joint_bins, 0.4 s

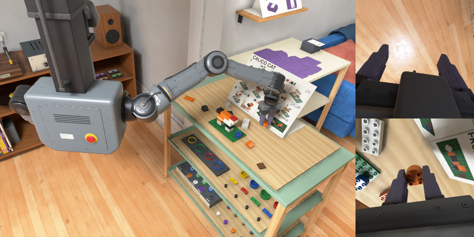R joints 128 46 109 59 58 46 -37, 283 -809 863, 0 -1 -100, 22 -98 1, 30. L joints 19 -3 -8 82 0 -101 8, 534 175 602, 0 0 -100, 0 -100 0, 94. Torso joints 241. Base. Camera -851 -429 1755, 78 5 -62, 8 -100 2

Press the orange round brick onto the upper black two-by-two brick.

132 64 105 201 145 106 94 51 128 128 128 128 128 129 128 255 129 128 128 128
